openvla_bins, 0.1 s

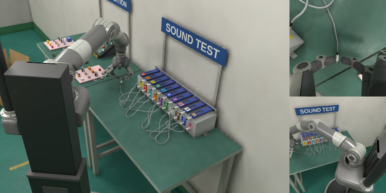R -161 -119 2050, -5 82 57, -100 -9 4, 16, tips 0 -21 158, 30 123 159, 0 19 160, -30 125 157. Base. Camera 1912, 1 -82 -57

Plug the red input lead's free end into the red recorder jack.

127 134 133 128 128 128 28 128 128 128 128 128 128 128 128 128 128 128 128 128 128 128
